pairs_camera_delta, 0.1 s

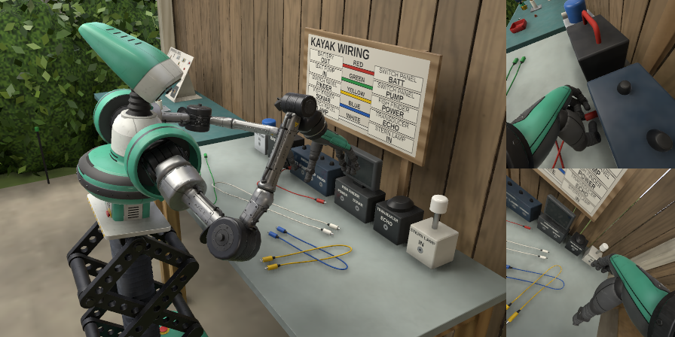R 185 10 1130, 1 91 42, 88 -21 43, 96, tips 15 -12 123, 21 106 124, 4 106 125, -13 107 122, -28 104 102. L 152 6 1829, 39 83 40, 49 18 -85, 13, tips 18 -27 106, 18 -67 107, 6 -44 74, -10 -41 64, -22 -40 58. Base. Camera 805, -1 -91 -42

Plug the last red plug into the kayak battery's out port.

R: position x=+0 y=+0 z=+0 | L: position x=-6 y=-12 z=-10 grip=-1 thumb thumb_x=+0 thumb_y=+0 thumb_z=+0 index index_x=+0 index_y=+0 index_z=+0 middle middle_x=+0 middle_y=+0 middle_z=+1 ring ring_x=+0 ring_y=+0 ring_z=+1 little little_x=+0 little_y=+0 little_z=+0 | base forward=+0 left=+0 turn_left=+0.0
